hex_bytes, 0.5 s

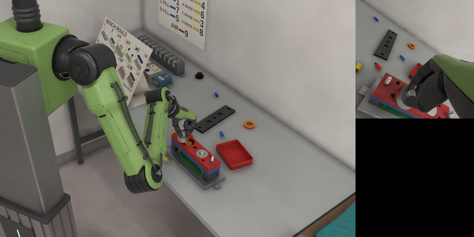R 41 938 1165, 2 100 1, 86 -3 51, 9, tips 15 35 124, 24 60 126, 6 58 125, -10 43 56. Base. Camera 1085, 1 60 80, 100 -2 0

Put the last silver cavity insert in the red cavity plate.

7F77EA84480980B7EFFE67ED8097FA80480C80C800800800800800800800800800
